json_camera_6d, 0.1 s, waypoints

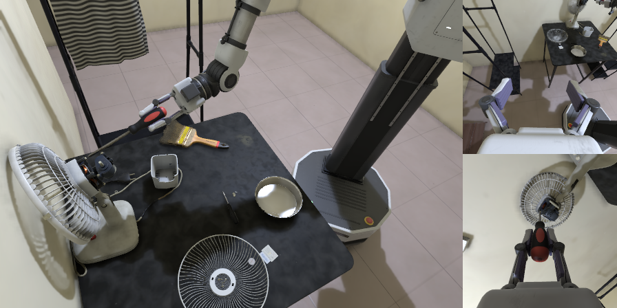R -193 -82 672, -78 56 -29, 54 83 13, 25. L 805 54 501, -86 49 16, -31 -74 60, 96. Camera 1533, 10 -63 -77
{"right": {"position": [-0.193, -0.082, 0.672], "rotation": [-0.310, 0.056, 0.949, 0.545, 0.828, 0.130], "gripper": 0.025}, "left": {"position": [0.805, 0.054, 0.501], "rotation": [-0.406, -0.466, -0.786, -0.310, -0.739, 0.598], "gripper": 0.096}}

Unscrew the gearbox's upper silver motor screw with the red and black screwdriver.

{"right": {"position": [-0.192, -0.084, 0.673], "rotation": [0.190, 0.652, 0.734, 0.601, 0.514, -0.612], "gripper": 0.001}, "left": {"position": [0.806, 0.054, 0.501], "rotation": [-0.405, -0.467, -0.786, -0.310, -0.739, 0.598], "gripper": 0.096}}
